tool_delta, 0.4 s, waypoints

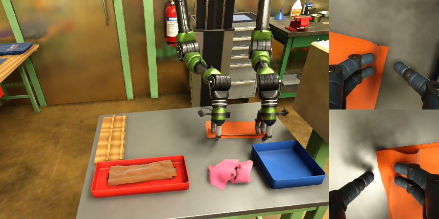R 203 686 850, 1 99 10, 6 -10 99, 30, tips 0 -24 145, 12 23 146, -12 23 146. L 402 686 839, 0 100 10, 3 10 -99, 29, tips 0 24 146, 12 -23 146, -12 -23 147. Base. Camera 1560, -2 54 84, 100 4 0

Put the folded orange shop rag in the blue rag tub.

R499491489509500500501t500499500i500500500m500500500 L499509489491500500502t500501500i500499500m500499500 B500500500
